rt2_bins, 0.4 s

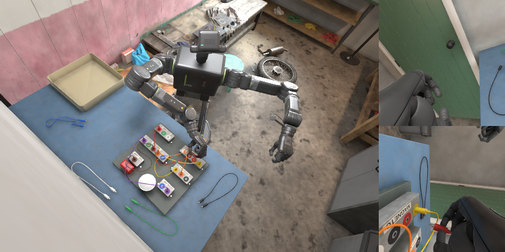R 578 68 119, 79 -13 -59, 23 97 10, 1, tips 17 35 106, 19 56 108, 7 44 63, -10 43 56, -22 42 51. L 534 440 192, 38 -21 -90, -92 -1 -38, 11, tips 18 -29 106, 18 -65 108, 6 -44 74, -10 -40 66, -21 -39 60. Base. Camera 1010 -29 1103, -53 3 -85, -15 98 13

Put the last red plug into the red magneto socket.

0 127 128 121 125 129 133 255 128 128 128 128 128 128 128 128 128 128 128 128 128 128 128 128 128 128 128 128 128 226 128 128 128 128 128 128 128 128 128 128 128 128 128 128 128 128 128 128
